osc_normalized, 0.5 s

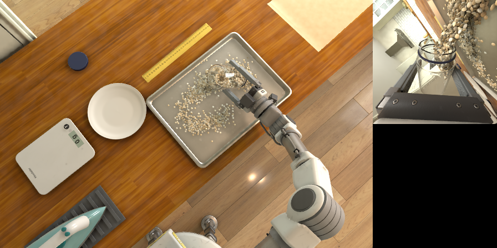R 528 421 111, -2 99 -11, -66 -10 -75, 75. Camera 192 212 1062, 14 17 -98, 77 -64 0

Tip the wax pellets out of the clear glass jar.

[-0.581, -0.251, 0.029, 0.053, 0.135, -0.003, -0.62]
